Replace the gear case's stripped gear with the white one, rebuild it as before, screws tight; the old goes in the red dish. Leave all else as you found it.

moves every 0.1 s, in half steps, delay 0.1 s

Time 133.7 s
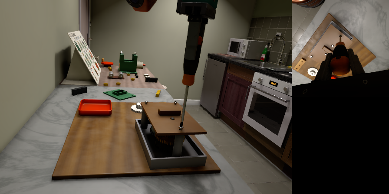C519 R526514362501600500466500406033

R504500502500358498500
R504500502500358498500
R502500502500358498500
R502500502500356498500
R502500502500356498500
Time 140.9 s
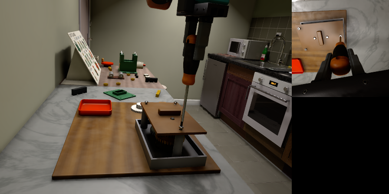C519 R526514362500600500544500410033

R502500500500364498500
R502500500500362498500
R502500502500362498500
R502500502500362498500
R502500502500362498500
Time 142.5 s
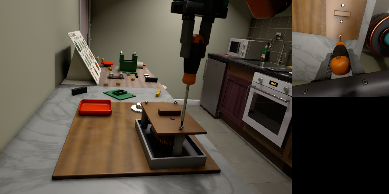C519 R526513362500600500587500549033

R473460525500586500500
R458476537500608500500
R449486546500624500500
R445492550500632500500
R443494551500636502500
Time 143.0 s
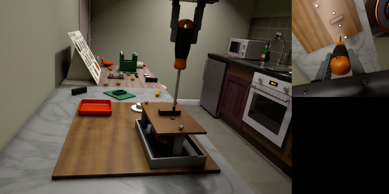C519 R520507367501600500599499488033

R443494551502636502500
R443496549502636502500
R443498545502634504500
R438506541505632509500
R435510535508628515500
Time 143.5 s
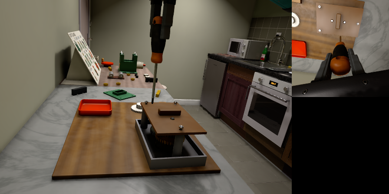C519 R507506378501600500544500410033

R433516530512624521500
R432522526517622524500
R432524524519620526500
R434524521519620526500
R432526522521620526500
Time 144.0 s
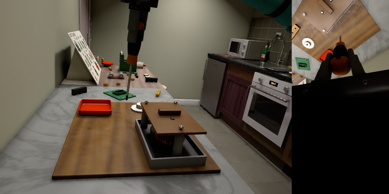C519 R493510384491599512454507411033

R434532521521618526500
R441548517523602524500
R454564507525578521500
R470580497526548515500
R481586490525524511500
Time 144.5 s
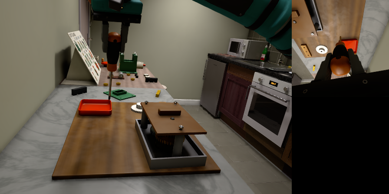C519 R479519388492594534404502472033

R486592485525508507500
R488592485523502506500
R490592481523500504500
R493590477521500504500
R500580466514500502500
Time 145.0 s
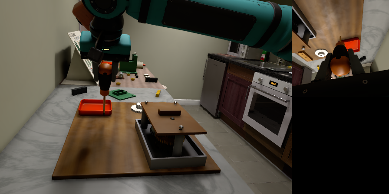C519 R475539386491586551402500482033

R507570453
R512564444
R512566444
R512570446
R511572455
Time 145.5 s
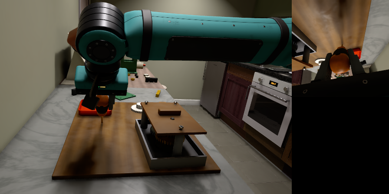C519 R476555376490582557402500482034

R510578461
R508580467
R507574475
R506564481
R505548489
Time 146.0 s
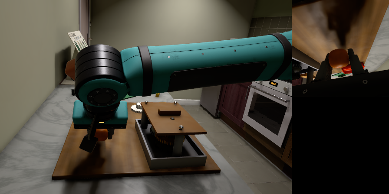C519 R477572368490582557402500482034

R503536494
R504522498
hold
hold
hold
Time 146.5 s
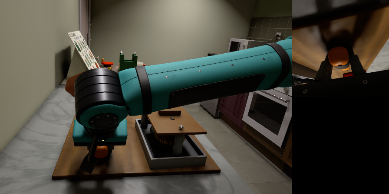C519 R478580366490582557402500482034

R502496502500500500516
hold
hold
hold
hold
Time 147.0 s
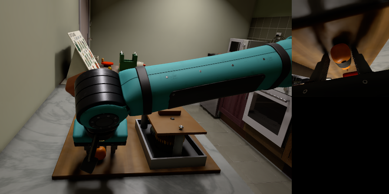C519 R478580366490582557402500482050

hold
R502480498
R503456494498498500497
R511422489490490497500
R523398487479478490497
R543388489460458482497
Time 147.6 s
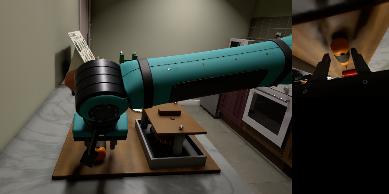C519 R478574365490583555402501481047

R561392491443438474500
R590408494438424471497
R614426493442418470500
R634452493459420474497
R644474494474426479500
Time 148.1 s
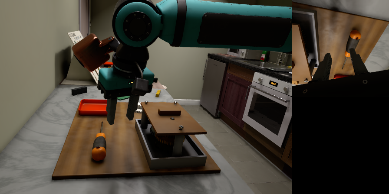C519 R492554363491598519419504441041

R646490494484432484497
R638496497489440487500
R614498497491450489497
R584498499493464493500
R548498499495478494497
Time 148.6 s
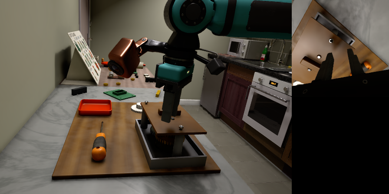C519 R521551362498600502457501410032

R524498499
R508498501500498498497
R504498500500500500500
R502498500500500500497
hold
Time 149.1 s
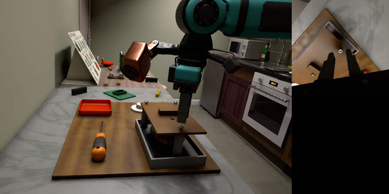C519 R527551362501600500466500406026

R502504502
R502518502
R502528502
R502528500
R502520500
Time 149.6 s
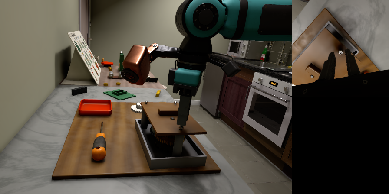C519 R527553362501600500466500406023

R502510500
hold
hold
R502498500500500500477
hold
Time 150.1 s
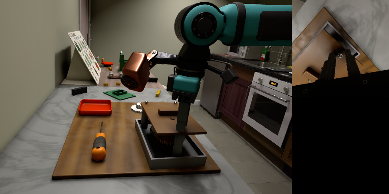C519 R527556362501600500466500406023

hold
hold
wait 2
R502484502
R502468504
R502448514
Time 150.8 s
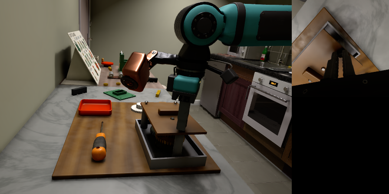C519 R527556362501600500466500406010

R502440532
R502452572
R502474610
R503490636
R504496646
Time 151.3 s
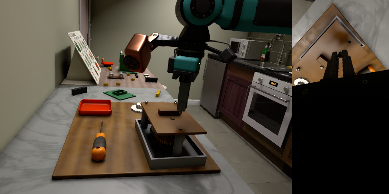C519 R527547372501600500467500406010

R504498648
R504498648
R504498648
R504498648
R504498648
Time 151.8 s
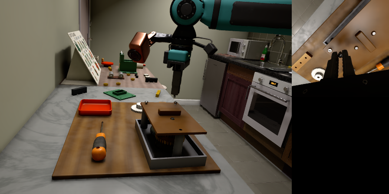C519 R527547403501600499466499406010

R502498647
R502498647
R504498646
R504500646
R504504642
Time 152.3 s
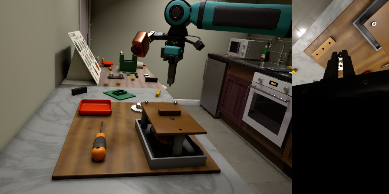C519 R527547434501600499466499406010

R504528624
R503556600
R503584562
R503596530
R501590508
